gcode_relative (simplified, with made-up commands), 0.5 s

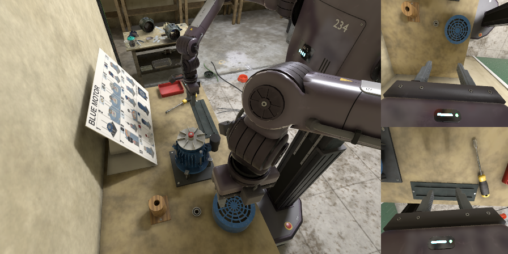R 398 -359 150, 0 1 -100, 13 -99 -1, 52. L 435 248 382, 0 0 -100, -100 0 0, 60. Base. Camera 564 397 821, -13 -65 -75, -97 24 -3

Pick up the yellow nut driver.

T1 G91 G1 X6.6 Y-70.4 Z-36.9 A-0.1 B-0.1 C15.7 S52.0
T2 G91 G1 X0.3 Y-0.4 Z0.0
